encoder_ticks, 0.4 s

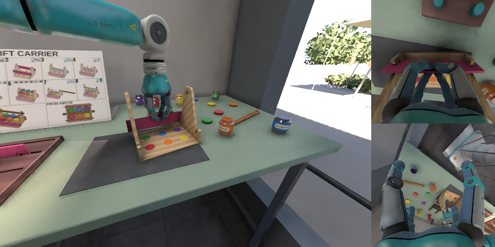R joints 124 87 -92 113 -57 98 141, 363 -318 316, 0 0 -100, 0 100 0, 126, tips 0 -73 123, 72 0 123, 0 72 123, -72 0 123. L joints 87 16 -75 56 -93 86 32, 536 22 41, -2 1 -100, 90 -43 -2, 5, tips 0 8 122, 9 0 122, 0 -10 122, -9 0 122. Torso joints 396. Base. Head -8 27. Camera 167 -13 200, 88 -12 -46, -14 -99 0
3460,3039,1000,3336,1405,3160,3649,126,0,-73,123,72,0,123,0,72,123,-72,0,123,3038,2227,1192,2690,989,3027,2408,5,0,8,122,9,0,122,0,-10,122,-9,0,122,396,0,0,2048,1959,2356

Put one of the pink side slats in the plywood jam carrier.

3459,3037,999,3333,1405,3160,3647,126,0,-73,123,72,0,123,0,72,123,-72,0,123,3014,2213,1180,2671,979,3004,2397,0,0,-12,107,-21,0,97,0,20,98,21,0,98,396,0,0,2048,1959,2356
